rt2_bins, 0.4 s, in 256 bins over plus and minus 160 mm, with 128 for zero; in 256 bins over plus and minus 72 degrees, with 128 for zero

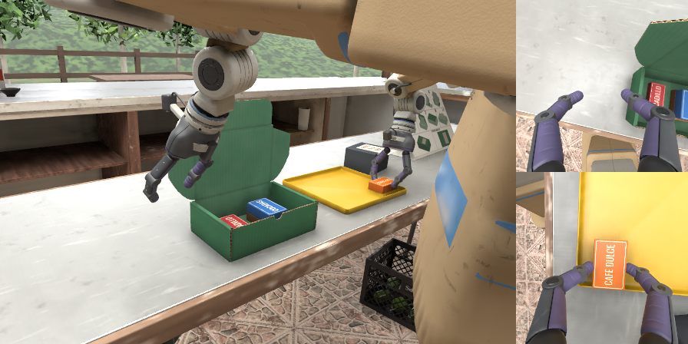R 335 -597 833, 1 32 -95, 96 -26 -7, 44, tips 0 -20 146, 0 42 146. L 512 52 954, 53 -3 -85, -1 -100 3, 58, tips 0 37 146, 0 -37 147. Base. Camera 62 430 1183, 55 -77 -32, -80 -60 4

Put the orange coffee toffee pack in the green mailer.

0 129 127 127 128 128 128 195 128 128 128 128 128 128 128 128 128 128 128 128 138 128 128 128 128 128 128 128 128 128
